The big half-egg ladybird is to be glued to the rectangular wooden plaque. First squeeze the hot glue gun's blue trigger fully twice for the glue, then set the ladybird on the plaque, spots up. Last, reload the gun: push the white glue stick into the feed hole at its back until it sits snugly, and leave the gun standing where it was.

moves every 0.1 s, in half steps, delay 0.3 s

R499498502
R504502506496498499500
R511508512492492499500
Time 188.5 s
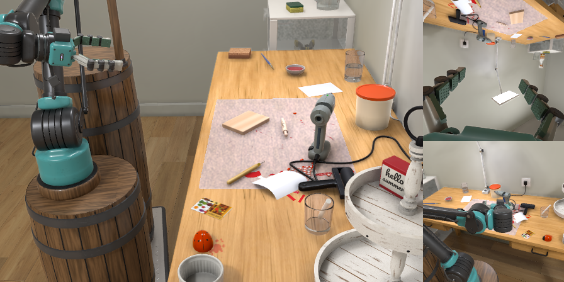C529 R436589528588526541463482591116

R522518524484484499500
R533528536474478496500
R542536547464470495500
R548544555458464495500
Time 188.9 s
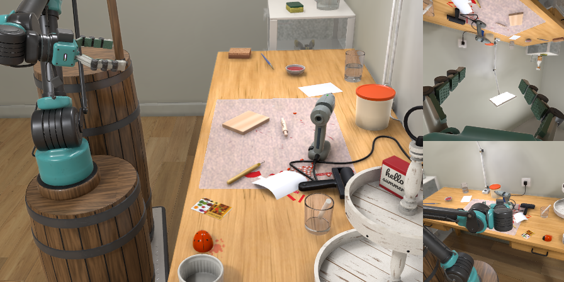C529 R438590530586528543459486590116

R553548559454460494500
R555550559452458491500
R555548559453458489500
R553548559455458490500
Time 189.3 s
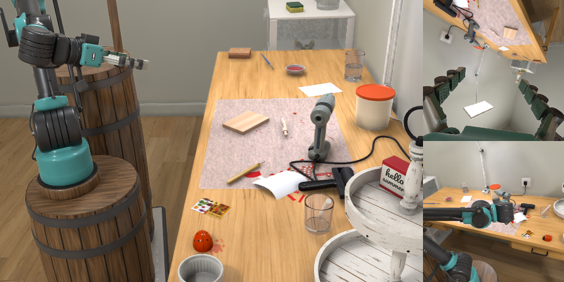C529 R447599540575538554438512578116

R551548558456456488500
R551546556456456486500
R552546554458456487500
R552546554459454485500
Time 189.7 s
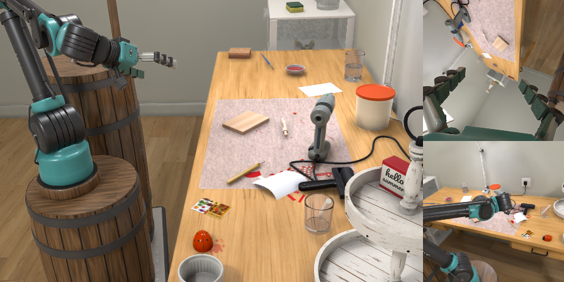C529 R461612555558555561418542539116

R551544552461452483500
R549542551463452484500
R547542551464452482500
R547542551466450481500
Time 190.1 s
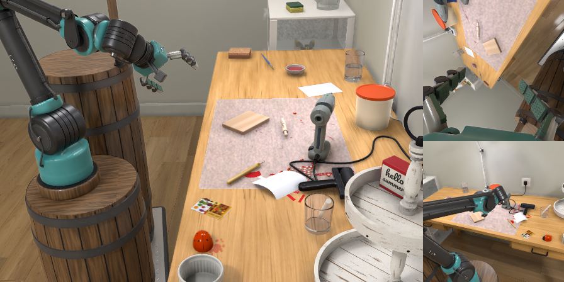C529 R471621565545567560417556499116

R547542549466450481500
R547540549467450479500
R546540548469448480500
R546540548471448480500
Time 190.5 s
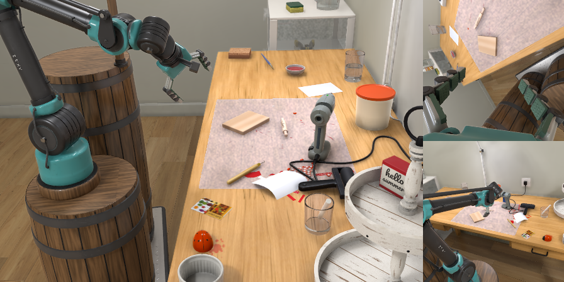C529 R481631576532577555434560455116

R546538546471448480500
R544538546471448480500
R544538546473448479500
R544536548475448479500
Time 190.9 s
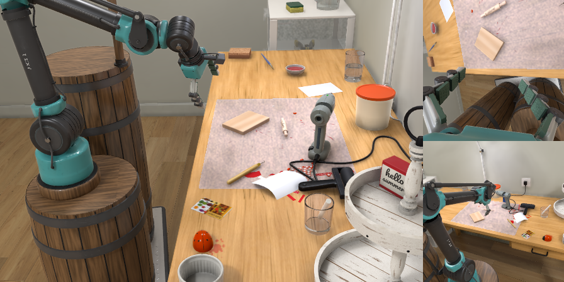C529 R492640587524585547469552421116

R540538544474448481500
R539542542473448481500
R535548536475448479500
R528552530477446480500
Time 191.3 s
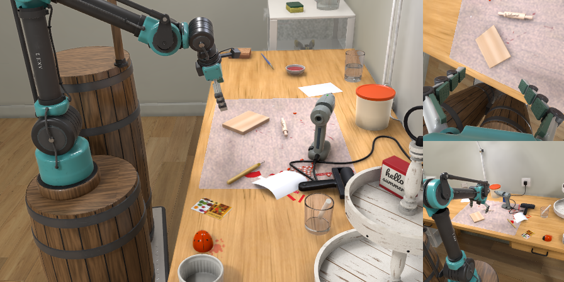C529 R503651598520591536517533407116

R521552521479450481500
R514548515480458483500
R507536511485468487500
R504522508492480491500
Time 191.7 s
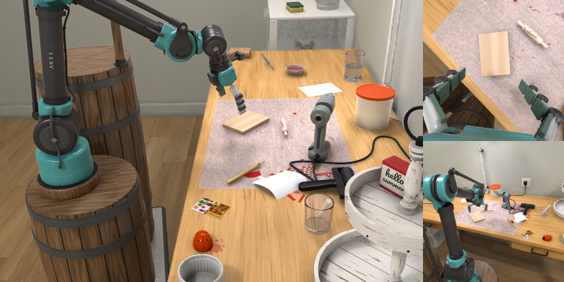C529 R510661605521594528552513416116

R501510503497490497500
R500502500498496499500
hold
hold
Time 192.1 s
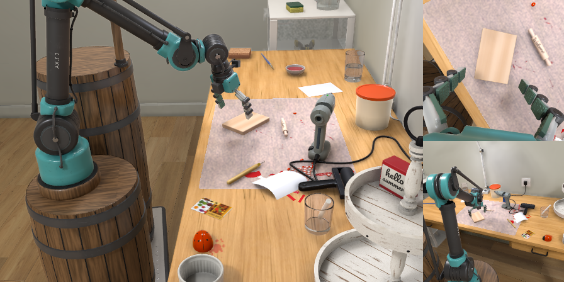C529 R512669607524594524570500429116

hold
hold
R497496501
R496494501
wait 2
R499500502
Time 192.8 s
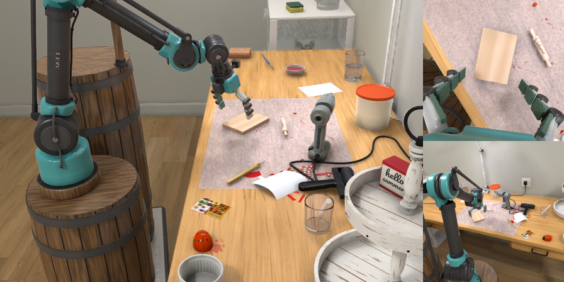C529 R512669607524594523571500429116

R503512505
R507526511
R510540514
R512544514
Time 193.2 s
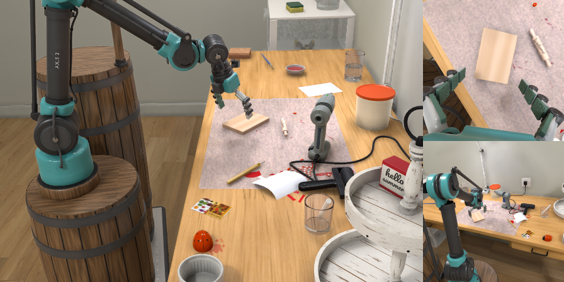C529 R512669607524594523571500429116

R511536512
R506522508
R501510504
hold
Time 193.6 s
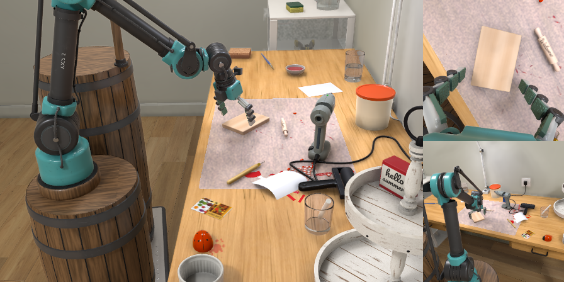C529 R514677609524594523570500429116

hold
R498496499500500500475
hold
hold
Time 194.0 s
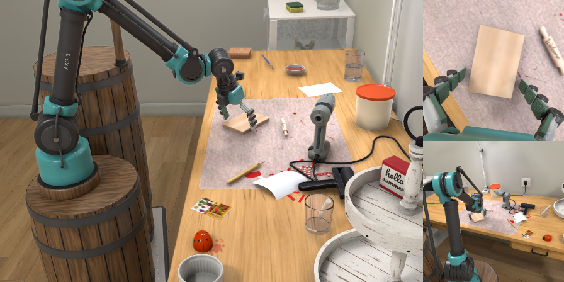C529 R515681610524594523570500429116

hold
hold
hold
hold
hold
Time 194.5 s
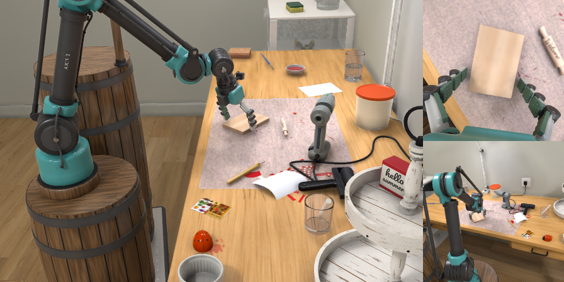C529 R515680610523594523570500429100

hold
hold
R502486501500504500500
R506472500500512500500
R511456499500522500500
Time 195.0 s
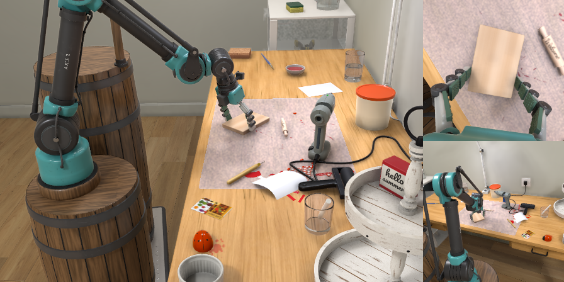C529 R515680610523594523570500429098

R520446498501528498500
R535456494501532498500
R553472492501534498500
R566484492500536500500
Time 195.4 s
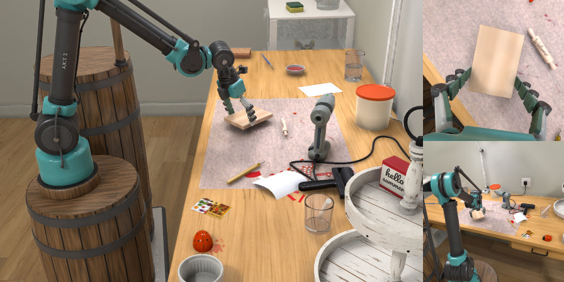C529 R518672610526594520559500419098

R571494489498536499500
R573498490499534497500
R573498490501534498500
R573496490501536498500
